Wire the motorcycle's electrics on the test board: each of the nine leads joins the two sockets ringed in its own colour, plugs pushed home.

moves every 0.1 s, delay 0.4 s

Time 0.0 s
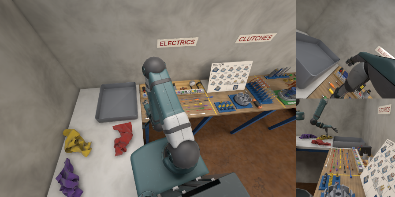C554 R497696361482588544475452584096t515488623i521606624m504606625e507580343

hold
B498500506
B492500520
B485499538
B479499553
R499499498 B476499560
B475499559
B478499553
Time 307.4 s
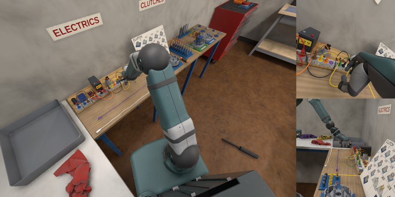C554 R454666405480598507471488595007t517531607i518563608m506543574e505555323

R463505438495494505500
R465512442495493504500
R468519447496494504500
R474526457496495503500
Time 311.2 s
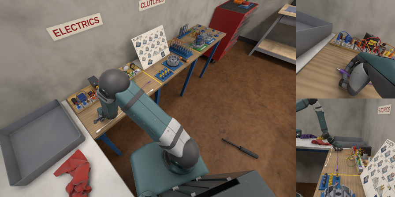C554 R411696344466593484451496587000t519536606i519556607m506543569e474568310

R503460502507494499500t501513492i502487492m500501498
R504450505513489497500t500509495i502491495m500501498
R508446514519486495500t500508496i501492496
R514448525523484493500m500501499
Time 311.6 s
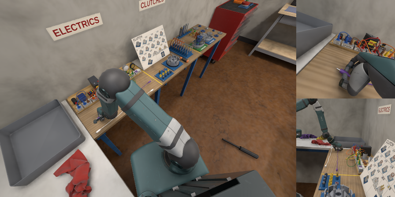C554 R412694344466593485450496587000t518536606i519556607m506543565e475566309

R520462539527485491500
R524477550530486489500
R525489555532487487500t501510494i502491495
R525495556533488485500t501512493i502489494
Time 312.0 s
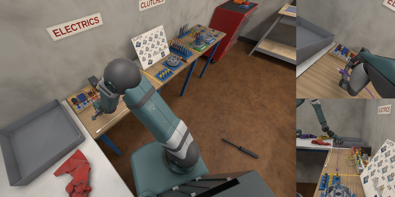C554 R414674348471596498438483577000t518536606i519556607m506544562e485553304

R526499556532489483500t502514492i503488493
R526501557531491482500t502516490i503486491
R523501559531492482500t502518489i504484490
R520503560529494481500t502519487i504483488
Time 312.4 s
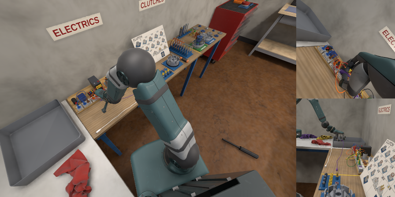C554 R424662368484593534420468550000t518536606i519556608m506545562e493548306

R512505559525495483500t502519488
R504506556520497486500
R497507547513498490500
R493507538508499494500
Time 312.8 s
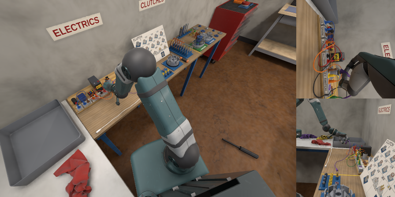C554 R435661394498570572406474523000t519536606i519556607m506545562e494554316

R491505529504500497500
R492504521
R495502511
Rt501515491i503485491
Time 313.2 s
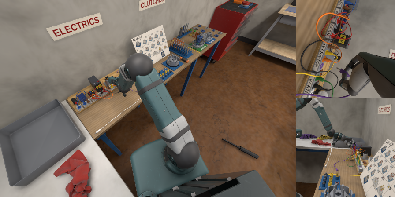C554 R438663418507545589401491513000t519536605i519556607m506545562e493566327

Rt500511493i502489494m500501499
Rt500508495i502492496
hold
Rm500499501
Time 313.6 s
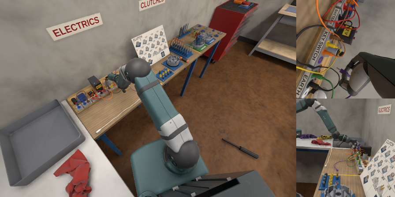C554 R435664428509542590401493513000t519536605i519556607m506545562e491573331

hold
hold
hold
hold
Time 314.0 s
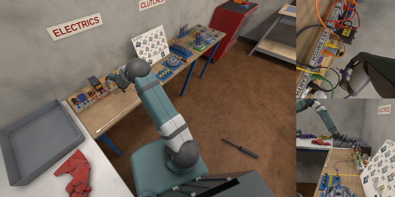C554 R435664428509542590401493513000t518536606i520556608m506546561e491573331

hold
R500509499502500502500
R500518498503500503500
R500524498504500504500
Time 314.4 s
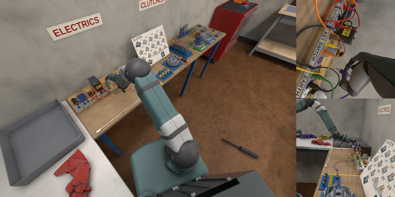C554 R435664428509542590401493513000t518536606i520556608m506545562e491573331

R500524498505500505500
R500521498505500504500
R500515498503500503500t501511495i501489494
R500508499
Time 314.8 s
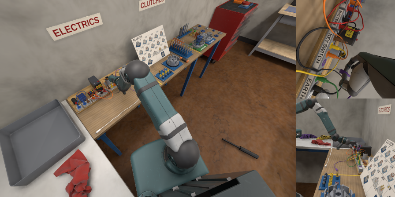C554 R435669428507540592401489513000t518536606i520556608m506545562e490576332

R500504499t501513494i500487493
Rt502515491i497487492
Rt503518490i498486491
Rt503520488i502482488
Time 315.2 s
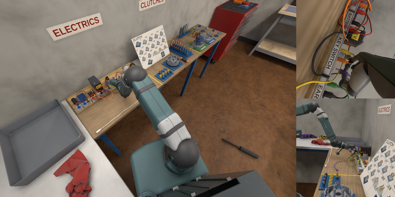C554 R435676427505535594402483512000t518535606i523556608m506545562e488585336

Rt503521487i504481486
Ri505480486
hold
hold
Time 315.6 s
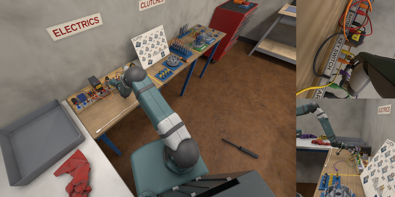C554 R435677427505535593402483512000t517536606i519556608m506545562e488586336

hold
hold
hold
hold
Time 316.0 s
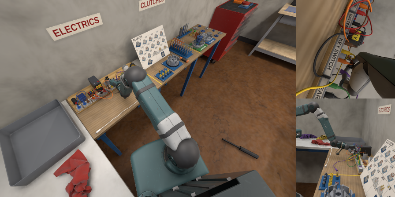C554 R435677427505535593402483512000t517536606i519556608m506545562e488586336

R501501501498500498500
R502502501495500496500
R502505501496500497500
R501507501
R501506501500500499500
